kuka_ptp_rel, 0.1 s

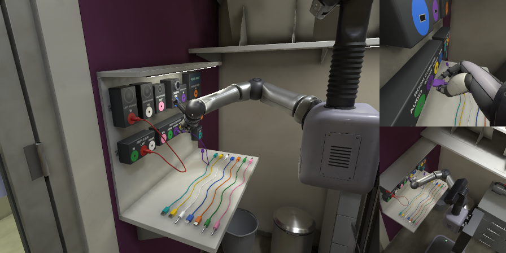R joints 108 33 71 96 57 100 -3, 597 -159 227, 72 -3 -69, -16 -98 -11, 2, tips 5 31 103, 14 53 106, 5 37 53, -8 36 47. Torso joints 803. Base. Camera 143 675 534, 42 -86 -30, -90 -43 -4

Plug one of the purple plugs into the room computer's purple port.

PTP_REL {A1 0.13, A2 0.29, A3 0.00, A4 0.38, A5 -0.05, A6 -0.18, A7 -0.24}
GRIP(0.0)
